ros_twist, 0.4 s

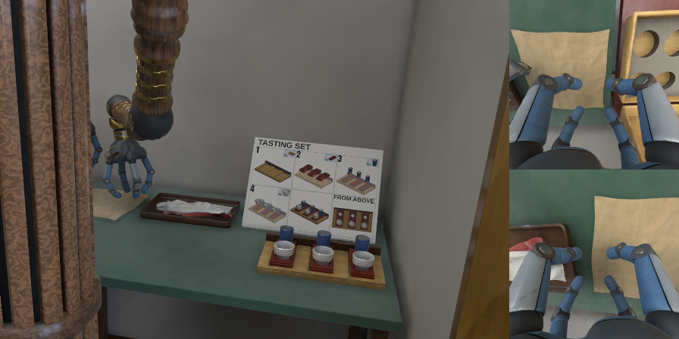R 673 79 63, -1 -14 -99, 74 67 -10, 68, tips 0 -44 179, 44 0 179, 0 44 179, -44 0 179. L 685 283 125, 0 0 -100, -68 74 0, 67, tips 0 43 179, 43 0 179, 0 -43 179, -44 0 179. Base. Camera -776 -558 617, 95 14 -28, 17 -98 6

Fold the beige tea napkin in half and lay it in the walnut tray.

right_twist: {linear: {x: -0.001, y: 0.001, z: -0.039}, angular: {x: -0.02, y: -0.01, z: 0.00}}
right_gripper: {position: 0.069}
right_thumb: {thumb_x: 0.000, thumb_y: 0.000, thumb_z: 0.000}
right_index: {index_x: 0.000, index_y: 0.000, index_z: 0.000}
right_middle: {middle_x: 0.000, middle_y: 0.000, middle_z: 0.000}
right_ring: {ring_x: 0.000, ring_y: 0.000, ring_z: 0.000}
left_twist: {linear: {x: 0.000, y: 0.000, z: 0.000}, angular: {x: 0.00, y: 0.00, z: 0.00}}
left_gripper: {position: 0.067}
left_thumb: {thumb_x: 0.000, thumb_y: 0.000, thumb_z: 0.000}
left_index: {index_x: 0.000, index_y: 0.000, index_z: 0.000}
left_middle: {middle_x: 0.000, middle_y: 0.000, middle_z: 0.000}
left_ring: {ring_x: 0.000, ring_y: 0.000, ring_z: 0.000}
cmd_vel: {linear: {x: 0.000, y: 0.000}, angular: {z: 0.000}}
